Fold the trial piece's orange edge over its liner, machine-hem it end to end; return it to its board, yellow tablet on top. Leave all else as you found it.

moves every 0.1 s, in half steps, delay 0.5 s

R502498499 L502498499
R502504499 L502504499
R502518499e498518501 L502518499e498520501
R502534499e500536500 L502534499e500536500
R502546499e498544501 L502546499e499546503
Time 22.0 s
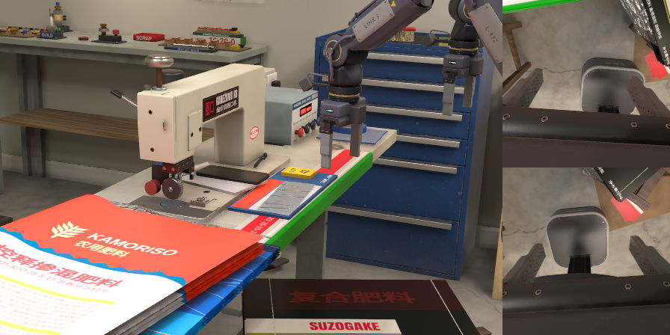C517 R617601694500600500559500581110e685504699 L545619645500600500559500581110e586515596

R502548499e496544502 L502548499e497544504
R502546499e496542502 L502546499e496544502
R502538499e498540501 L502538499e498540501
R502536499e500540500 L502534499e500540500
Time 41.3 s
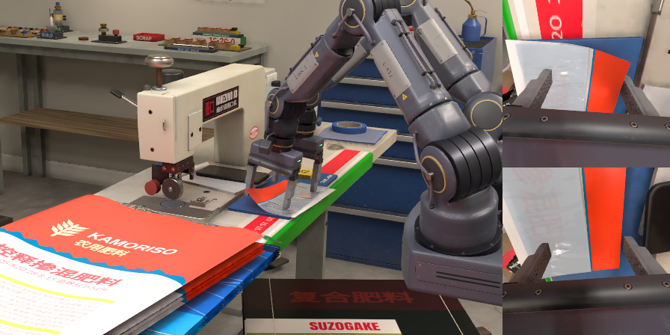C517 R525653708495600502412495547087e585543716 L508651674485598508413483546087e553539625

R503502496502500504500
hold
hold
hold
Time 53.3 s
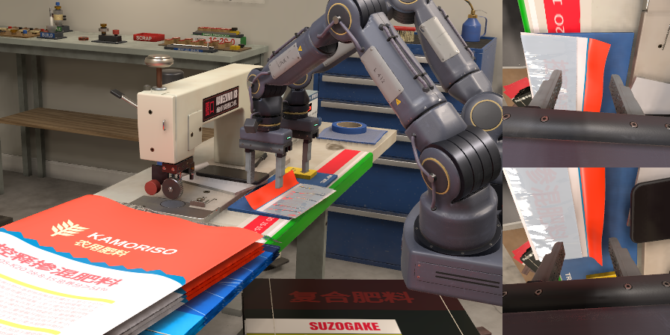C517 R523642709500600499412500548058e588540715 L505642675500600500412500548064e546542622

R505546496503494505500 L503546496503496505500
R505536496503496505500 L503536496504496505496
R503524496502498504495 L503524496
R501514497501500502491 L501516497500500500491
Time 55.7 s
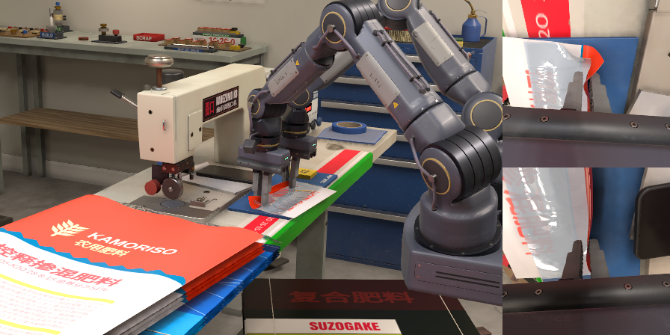C517 R522653709495600502412495547008e584543715 L505653675496600502412496547007e544545625

R506498499500500496500 L504500494498500496500
hold
hold
hold
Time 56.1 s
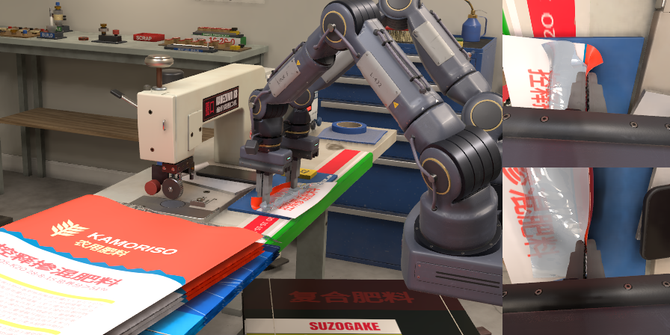C517 R524653708498600500412498547002e584543715 L506653675498600501412498547002e544545625

hold
hold
hold
hold
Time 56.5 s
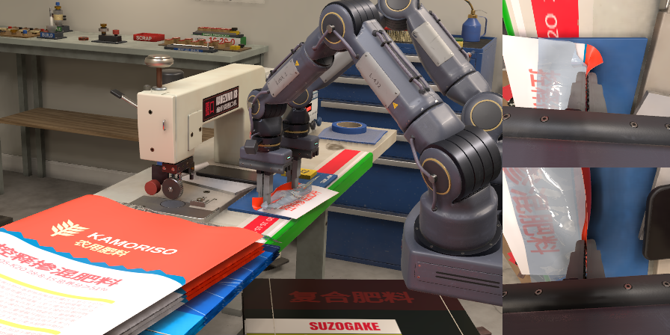C517 R524653708500600500412500547002e584544716 L506653675500600500412500547002e544546625

R502500499500500500510 L501500497500500500510
hold
hold
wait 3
R499498498500500500508 L499498498500500500508
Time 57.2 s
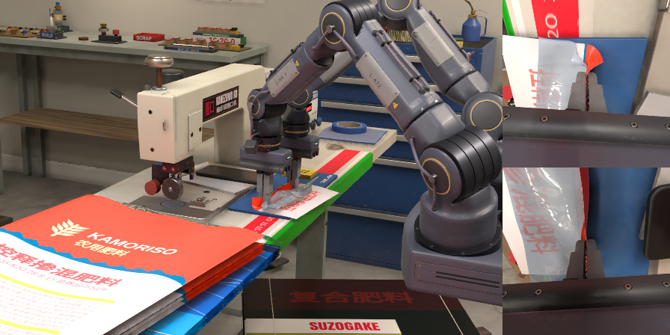C517 R524653708500600500412500547002e584544716 L506653675500600500412500547010e544546625

R496498502 L496498500
R493498503500500500508 L493498503500500500508
R493494503 L493494503
R495488503500500500514 L495490503501500502514
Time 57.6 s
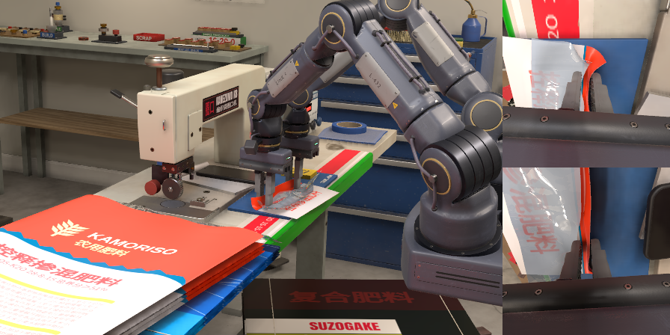C517 R524653708500600500412500547012e584544716 L506653674500600500412500547012e544546625

R495484503 L495486503
R494484501501500502514 L495484503500500500514
R497484499 L497484499
R500486500 L501484497
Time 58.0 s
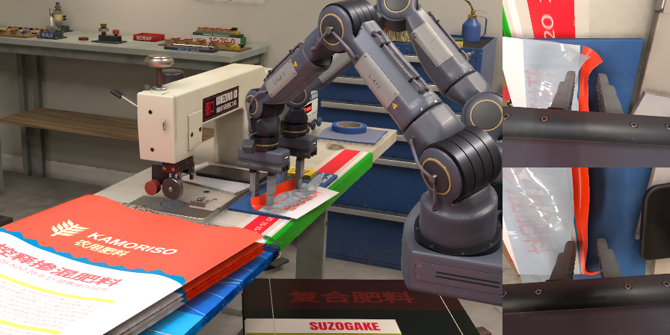C517 R523653709500600500412500547028e583544716 L505653675500600500412500547028e543546625

R504490498 L504488498
R505492497 L504492498
hold
L503498496
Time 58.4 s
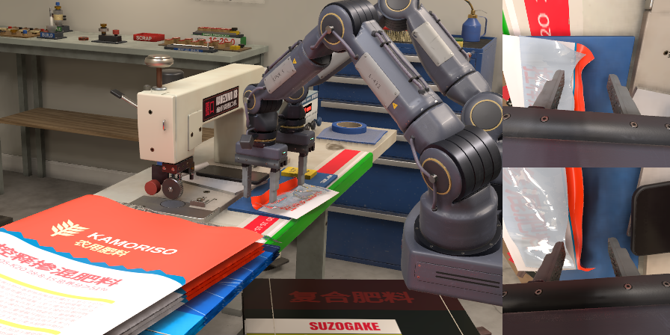C517 R522650709499600500412499547055e584543716 L504650676500600500412500547055e543546625

R501500497
hold
hold
R502498499500500500495 L502500499500500500489
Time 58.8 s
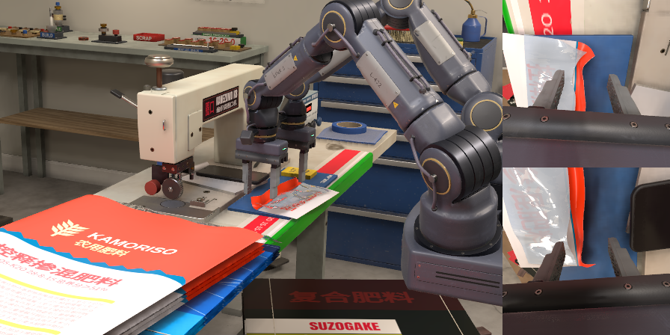C517 R522648709499600500412499547055e585542715 L504648676500600500412500547055e544545624

hold
L502498499
hold
hold
hold
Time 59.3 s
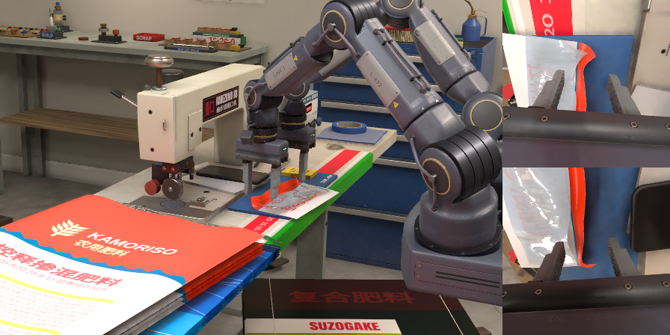C517 R522648709499600500412500547055e585543715 L504648675500600500412500547055e544545624

R501498497500500500496 L499498498500500500494
R505502496 L503504496501500502500
R512508492501500502500 L508512494502500504500
R515514490504500505500 L511514495503500505500
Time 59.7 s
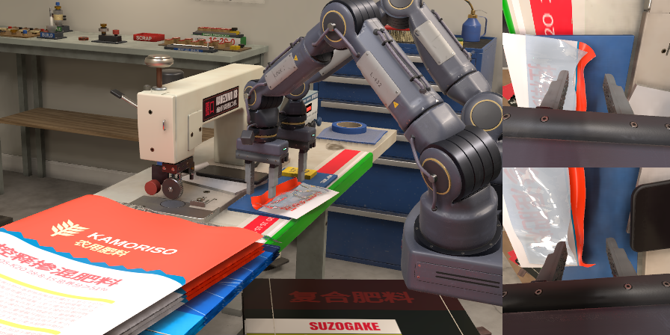C517 R522648709499600500412500547050e585543716 L504648676500600500412500547044e544545624

R512516492505500506500 L509514496503500505500
R506514495 L505512496502500504500
R504512498501500502492 L503512496501500502495
R502508499 L502508499
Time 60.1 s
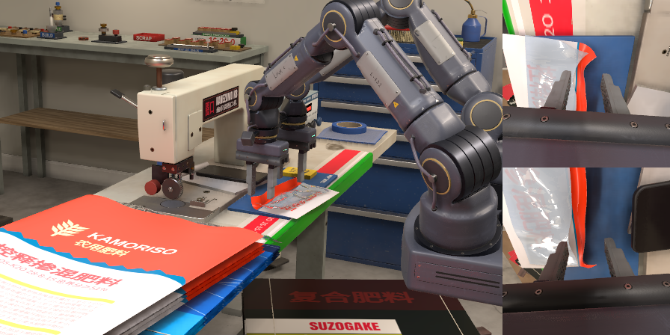C517 R523649708499600500412499547046e585542715 L505650675499600501412499547038e544544624

R502504499500500500484 L502504499500500500488
R500502500 L499502498
R496502502500500500476 L497502499500500500495
R495502503 L496502500
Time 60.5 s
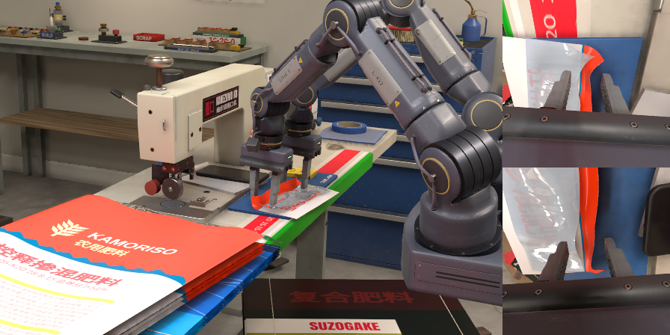C517 R525653707496600502412495547046e585542715 L506653675496600502412496547038e545544625

R495502503
R495502503 L496502500
R495502503 L496502502
R495502503 L496502502
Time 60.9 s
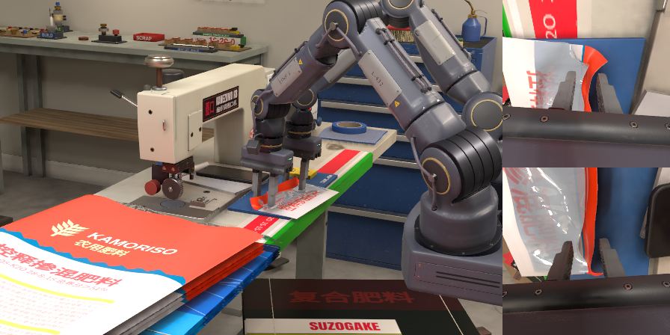C517 R524653708496600502412496547022e585542715 L506653675496600502412496547022e545545625

hold
R500502500 L499502498
hold
hold
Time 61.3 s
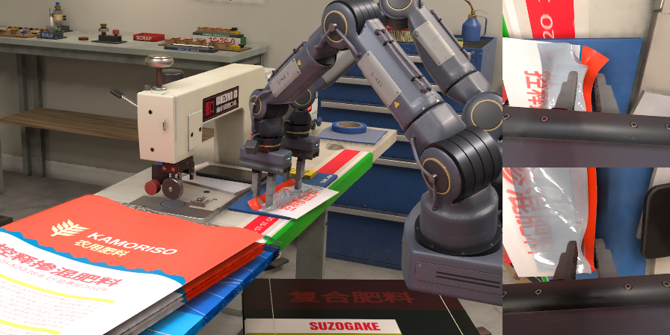C517 R523653708496600502412496547022e584543715 L505653675497600502412496547022e545545626

R500502500501500502495 L499502498501500502495
hold
hold
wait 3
R502502499500502500494 L501502497500500500495
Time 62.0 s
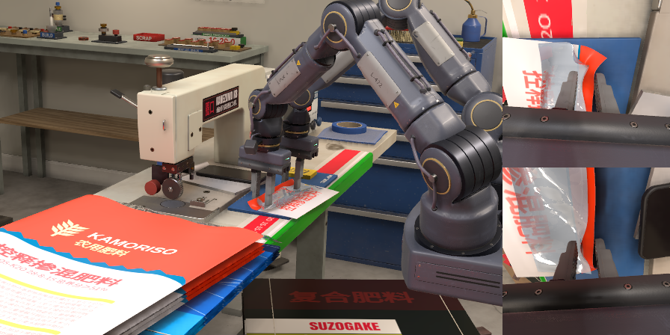C517 R523653708496600502412496547022e584543715 L505653675496600502412496547022e545545626

R504502498 L503502496
R504502498500500500496 L503502496501500502496
R505502497 L505502496500500500500
R505502497500500500494 L505502496499500498493
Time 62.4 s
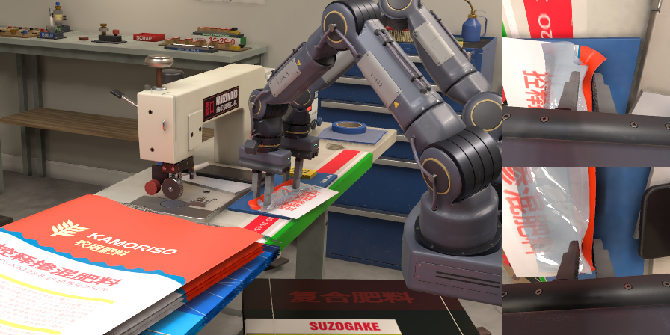C517 R523653708496600502412496547018e584543715 L505653675496600502412496547017e545545626

R507502497499500498500 L506502495498502496500
R505500497498500496500 L508500494498500496500
R505500497497500495500 L506500495498500496500
R505498497 L505498496498500496500
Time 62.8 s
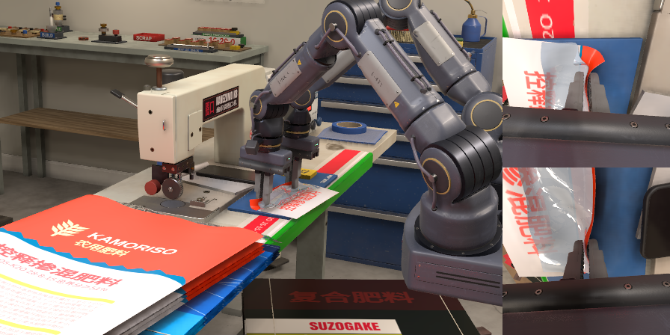C517 R524653708496600502412496547006e584543715 L505653675496600502412496547006e545545625

hold
L503500496
R502500499
hold
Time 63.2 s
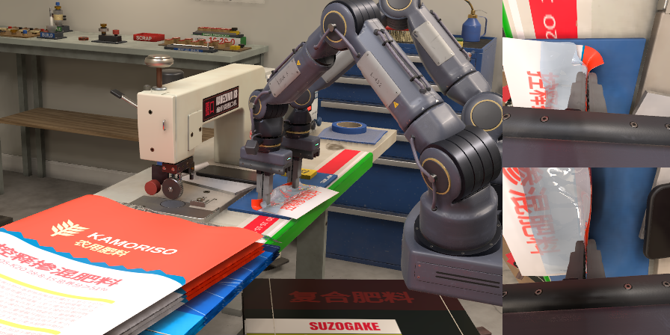C517 R525653708499600500412499547002e584543715 L506653675499600501412498548002e544545625

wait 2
L504500498
R505500497 L507500497 B502500500
R512500497 L509500496 B504501500
R514500498 L512500497 B506502500
R518498496 L518500496e501496497 B508502500
R520500495 L520500495e503496496 B510502500
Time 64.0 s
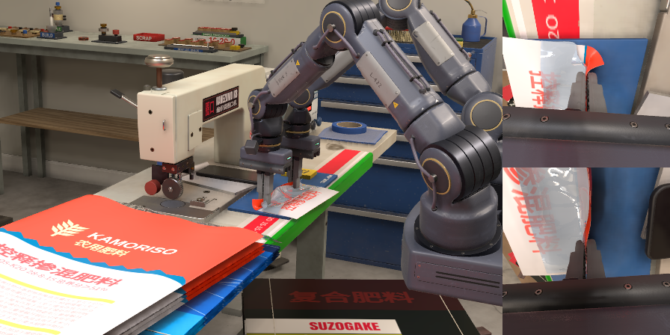C517 R525653707499600500412499547002e584543716 L507653674500600501412499547002e544545625

R522500494 L522500494e506494499 B511502500
R524500495 L525500492e509492500 B512502500
R528500493 L528500493e511492499 B513503500
R530500494 L530500492e511492499 B514503500
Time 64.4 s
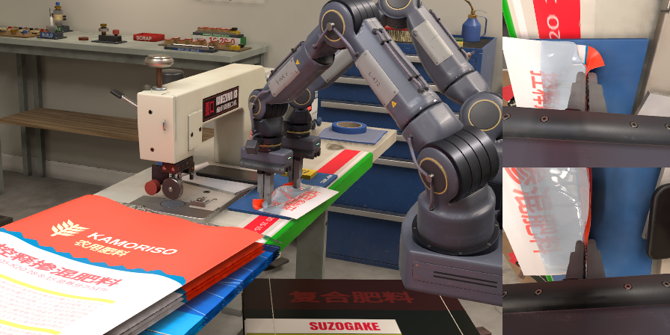C517 R525653707499600500412499547002e583542716 L507653674500600501412499548002e543544625

R532498493 L531500492 B515503500
R532500493 L532500493 B516503500
R532500493 L532500493 B516503500
R532498493 L531500492 B515503500
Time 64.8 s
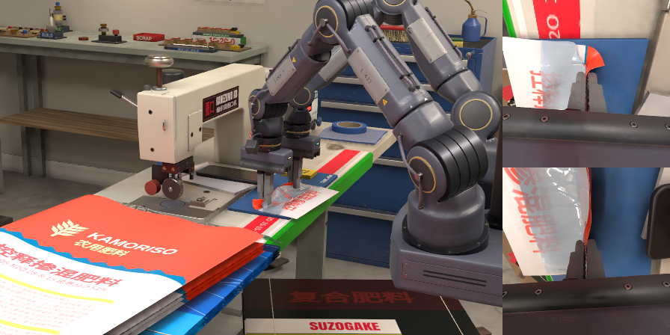C517 R525653707499600500412499547002e581540717 L507653674500600501412499547002e540542625

R531500492 L531500492 B515503500
R531500492 L530500492 B515504500
R530500492 L528500493 B514503500
R528498493 L528500493 B513503500
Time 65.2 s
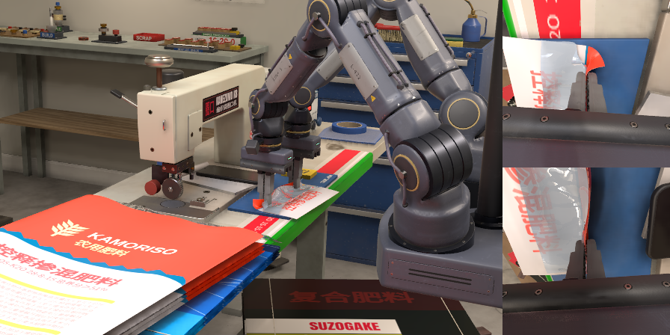C517 R525653708499600500412499547002e578537718 L507653674500600501412499548002e536539626

R524500495 L523500493 B511502500
R522500494 L522500494 B510502500
R518498496 L520500495 B509502500
R513500496 L513500496 B507502500
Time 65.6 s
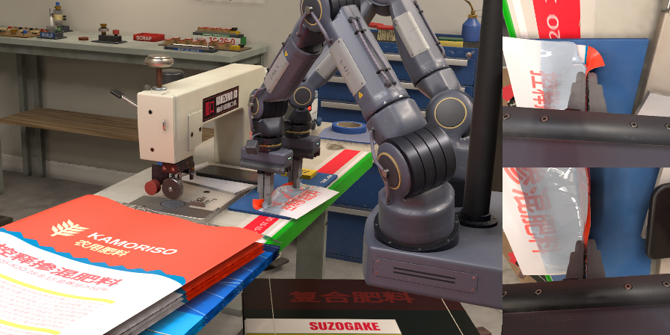C517 R525653707499600500412499547002e575535718 L507653674500600501412499548002e533537627

R510500497 L510500497 B505501500
R507498497 L507500497 B503501500
R505500497
hold
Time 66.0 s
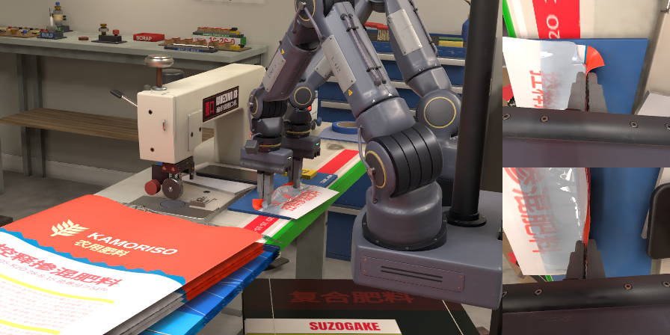C517 R525653707499600500412499547002e573533719 L507653674500600501412499547002e531535628

hold
hold
R502486495500502500500 L498486496500502500500
R506476488500508500500 L497476493500508500500
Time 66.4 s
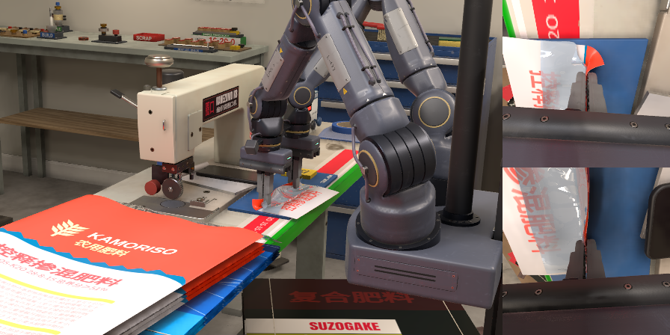C517 R525653707499600500412499547002e572533719 L506653674500600501412499547002e530535628

R511478468500522500500 L490478485500522500500
R516488446500536500500 L481490474500536500500
R518492427500544500500 L470492466500546500500
R516492413500552500500 L467492463500552500500
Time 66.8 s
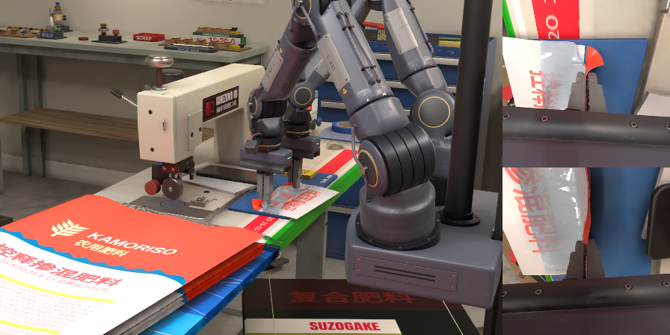C517 R525652707499600500412500548002e573532719 L506652674500600501412500548002e530535627

R512492410500554500500 L466492467500552500500
R507494408500556500500 L468494471500554500500
R498496412500556500500 L468496475500554500500
R491498411500556500500 L465498477500556500500
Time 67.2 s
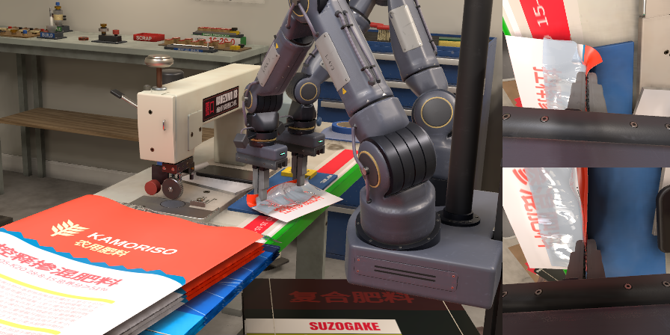C517 R528649696499600500427499568002e574529712 L502649669500600501427500568002e526533621

R482500411498554501500 L464498480500554500500
R475502412499554503500 L464498482501552502500
R467508414501554506500 L464500484501554506500
R462516416500554509500 L465504488503554510500
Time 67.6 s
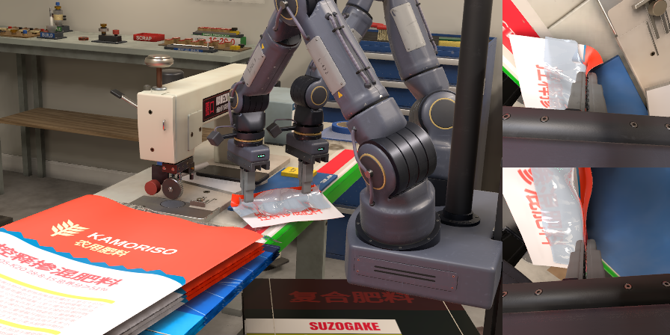C517 R529648677499600501461499592002e569526700 L495648663500600501461500592002e520533613

R457518425501550511500 L467506491503550510500
R454516438501544511500 L470504492501544511500
R463514456500534509500 L476504496502534508500
R473512477500520504500 L483506502500520504500
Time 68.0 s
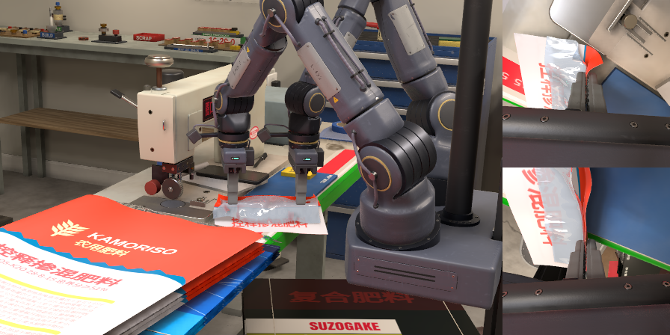C517 R524649658498600502501498600002e562527683 L486648659499600501501499600002e514535608

R482510495499510503500 L486510507501510502500
R487510506 L489510510
R495506507 L495506507
R499502503
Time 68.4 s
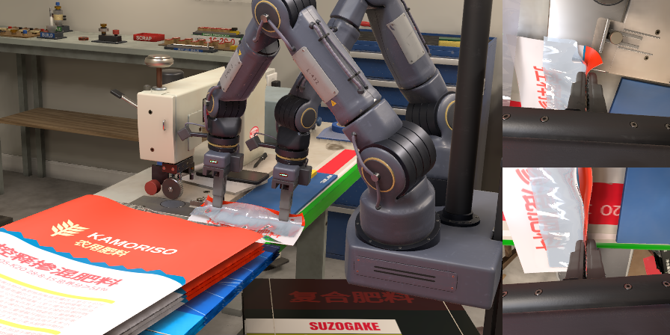C517 R515653644492600504533499594002e558531667 L479649657493600504533499594002e511537605

hold
hold
R503500501
hold
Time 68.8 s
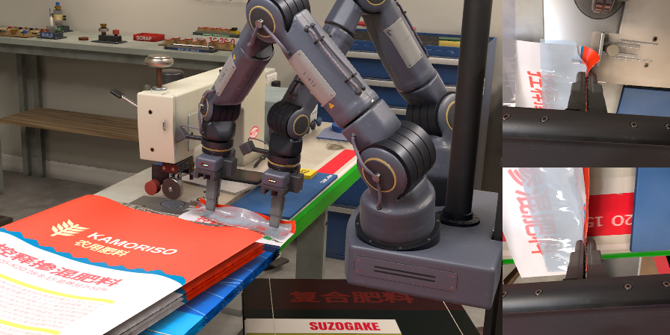C517 R511655644491600504538500593002e555533665 L477651658492600504538499593002e509539606

hold
L504500503
hold
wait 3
R500500500500500500510 L500498500500500500510
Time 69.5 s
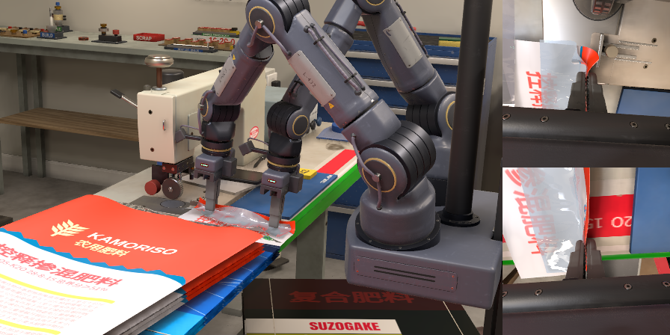C517 R511655644491600504537500593002e555533665 L477651659492600505537499593002e509539606

hold
hold
L503500501
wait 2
R503498501
R504498505 L504498503
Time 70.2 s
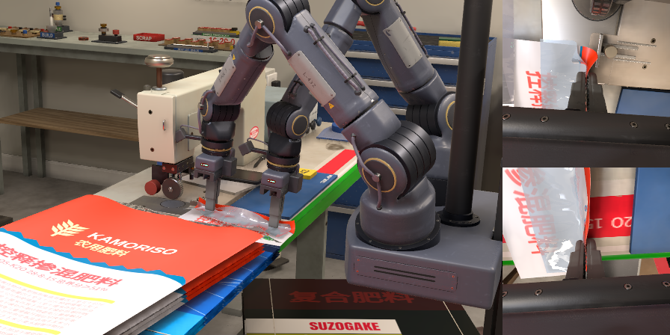C517 R511655644491600504537499593012e555533665 L477651659492600504537499593002e509539606

R505498506 L505498506
R504494505 L505494506
R504488503500500500504 L502488504500500500504
R503482501 L501482502
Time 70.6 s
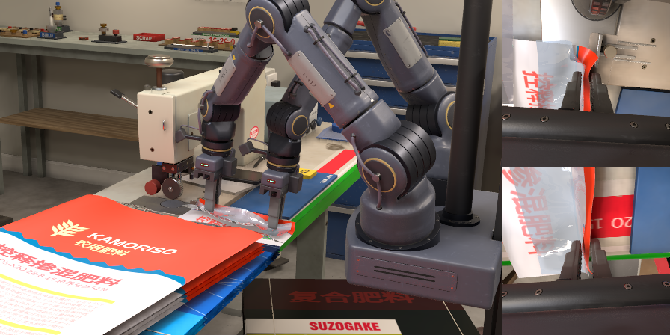C517 R511655644491600504537500593012e555533665 L477651659492600504537499593012e509539606

R502480499500500500516 L502478499500500500516
R502478499 L503476501
R501478502500500500525 L503478501500500500516
R501484502 L503484501
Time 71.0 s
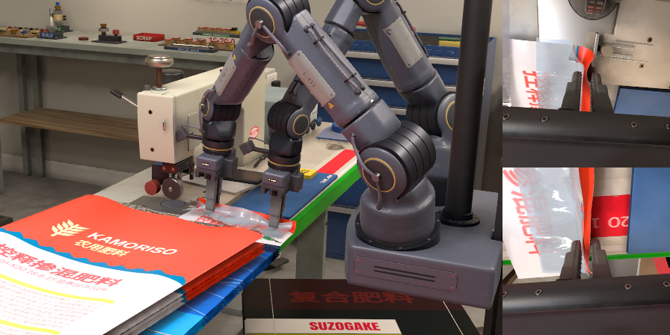C517 R512654645491600504537500593012e556532666 L477651660492600504537499593012e509539606

R503490501503500501518 L498490501501500502518
R502494495505502502500 L495494498503500501500
R502496490505502502518 L491496495505502502518e492502484
R501498488505502502500 L488498494506502504500e490504480
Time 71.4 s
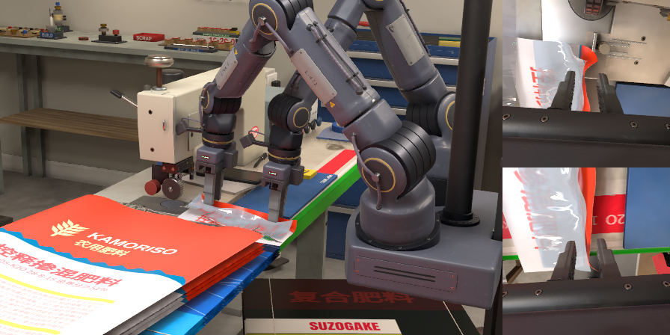C517 R512650645491600504537500593035e559530668 L477646660492600505537499593035e511537605

R501500488507504501500 L487498495506502504500e492502484
R504500489507504501500 L488498493507504501500e494502487
R504498489 L490498494507502501500e496500487
R502498495503500501500
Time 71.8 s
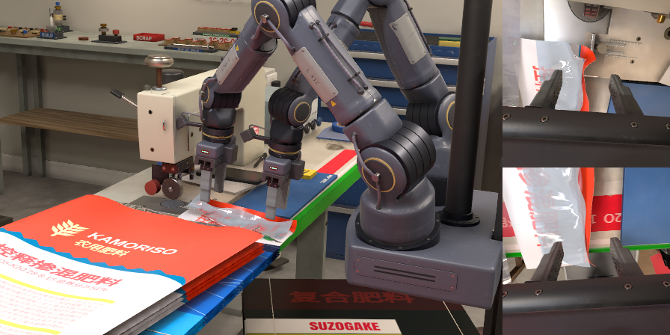C517 R512648644491599506538498592067e560529666 L476644660492600506538498593067e511537603

hold
L501500502
hold
hold
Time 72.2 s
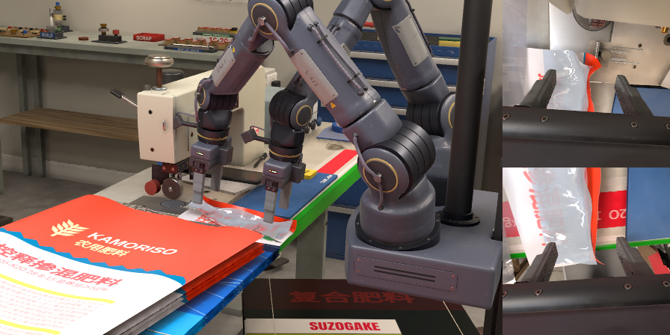C517 R512648642490599511540494591076e561530661 L473644658491599511540493592076e510537599

hold
R503500501
hold
hold
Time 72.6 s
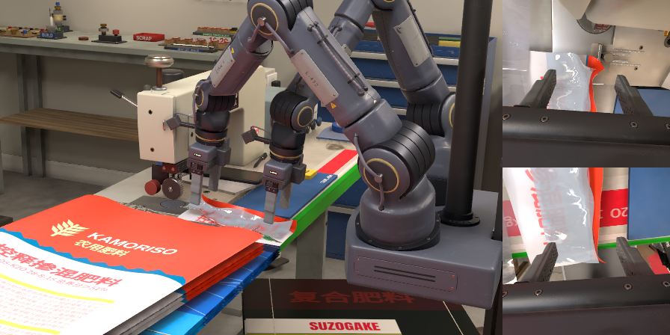C517 R512648641490599512540493591076e561530661 L473644658490599512540493592076e509537599

R503512501505502497500 L502510499505502497500
R504522503511502495500 L502522499509502496500
R503522501509502496500 L502522499509502496500
R503516501505500497493 L503514501508502498493
R503510501504500498500 L503510501
R502508499504500500486 L502508499504500498486
R501504497504502500500 L501504497504500498500
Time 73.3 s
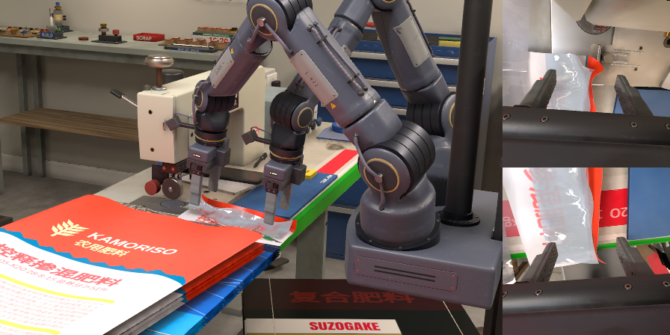C517 R512650642492599515541490591076e559532658 L473646658492599515540490591076e508538598

R499504494505502497479 L501502493504500498493
R498502492509500496500 L500500491507502497500
R498498492513500494492 L498498492513502494494
R498498492516502492500 L497496490516502492500
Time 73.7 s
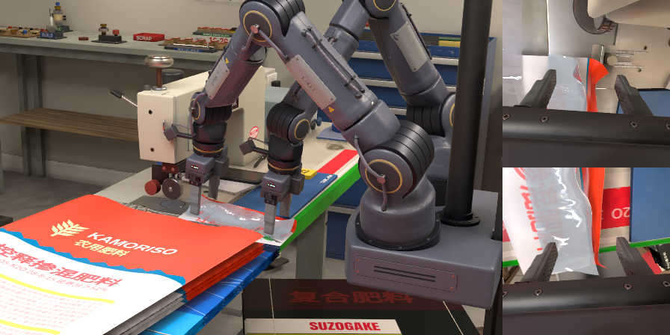C517 R512653642494598519541485590076e557534655 L473650658493598519541485590065e505540596

R498496492519504493496 L497496490519502493490
R500496491521504492500 L497496490521502492494
R500496491521504492494 L500494491520504490500
R498498492516502492500 L501498493518504491500
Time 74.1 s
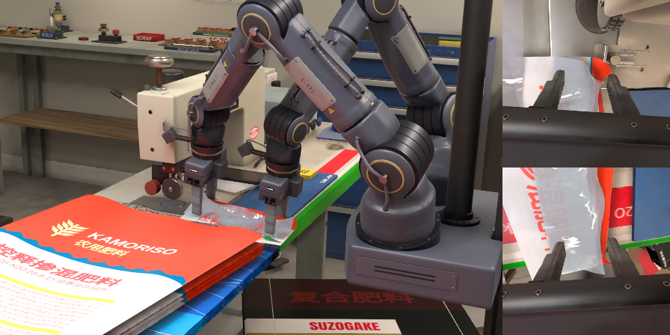C517 R512653640496597524541480589048e556536651 L472650657496597524541480589049e504541591

R499498494513502494492 L498500492514502493490
R500502496509502496500 L498502492509502496490
R499502494505500497497 L499504494504500498490
R497502495500500500500 L499506498500500500490
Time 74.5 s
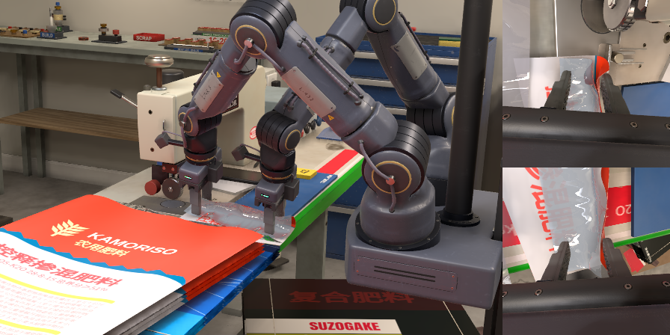C517 R511652638502593538542465584036e555541643 L471649655502593538541465584039e501544580

R498504496493498503497 L501506497495498503490
R499506498486498507500 L501506497486498507500
R502508499478498510500 L501506497478498510500
R502510499473496513500 L500508500472496511500
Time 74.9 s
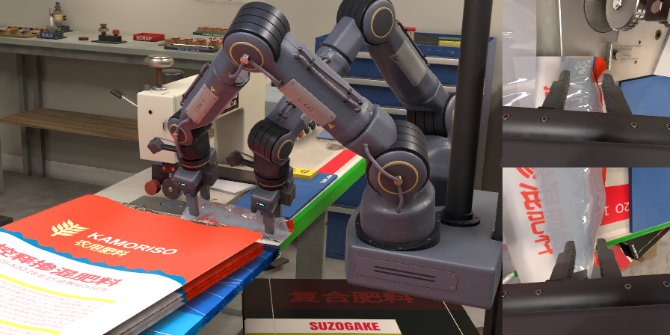C517 R510653636507589546541456580025e553545639 L471649653506589546541456580032e499547574

R500510500469494513500 L500510500469494513500
R500510500472496511500 L500510500473496513500
R500510500477496511500 L500508500475496512500
R503508501477496511500 L502508499476496509500
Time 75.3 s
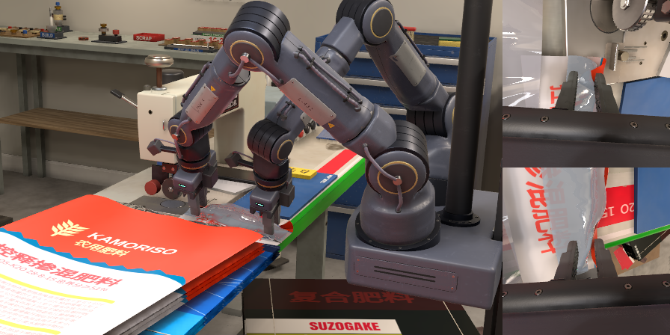C517 R510653636503592540541462583021e554542643 L470649652503592540541463583021e501544580

R503508501478496509500 L502508499478496509500
R503508501487498504500 L500506500486498507500
hold
L501504497
